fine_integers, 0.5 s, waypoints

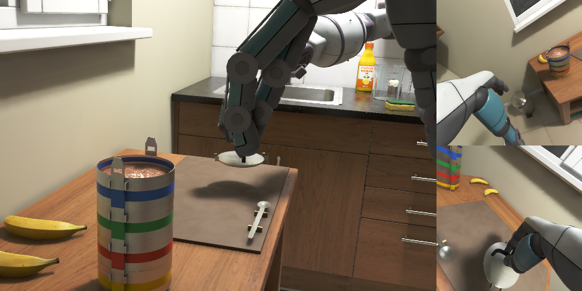R 614 -340 134, -1 -1 -100, 98 22 -1, 4, tips 21 46 153, 28 69 154, 6 71 154. L 503 499 364, 0 0 -100, -100 0 0, 119, tips 22 14 152, 30 -130 154, 6 -130 154. Base. Camera 564 862 447, 9 -96 -26, -99 -10 5
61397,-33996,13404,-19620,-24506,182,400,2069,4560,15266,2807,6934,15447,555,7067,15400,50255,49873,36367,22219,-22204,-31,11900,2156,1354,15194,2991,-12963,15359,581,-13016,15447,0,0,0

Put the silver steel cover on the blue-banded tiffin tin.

66449,-16621,21789,-14081,-28056,174,0,2441,7301,14134,2873,5038,14664,619,6199,15010,50208,49886,36351,22215,-22203,-7,11900,2156,1354,15195,2991,-12963,15359,582,-13016,15447,-2,1,-1
